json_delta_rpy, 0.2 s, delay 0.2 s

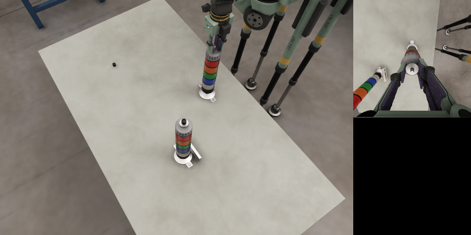R 517 65 325, 0 0 -100, -100 2 0, 27. Base. Camera 1010 578 1117, -24 -38 -89, -84 55 -1

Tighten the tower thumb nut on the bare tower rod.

{"arm": {"position": {"x": 0.3, "y": -0.1, "z": 0.1}, "rotation": {"roll": -0.1, "pitch": 0.0, "yaw": 23.7}, "grip": 0.35}}
